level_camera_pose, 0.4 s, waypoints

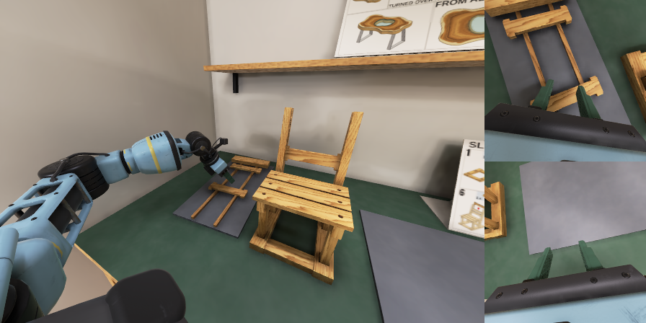R 375 284 -4, 25 82 51, 89 1 -46, 52. L -60 360 584, 43 84 33, 57 3 -82, 45. Base. Head 43 26. Camera 434, 0 44 90, 100 0 0
R594571249525582551589501454052 L485590396543584533557503418045 B500500500 E500500

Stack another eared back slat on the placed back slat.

L484589395549586515525503403049 E499500
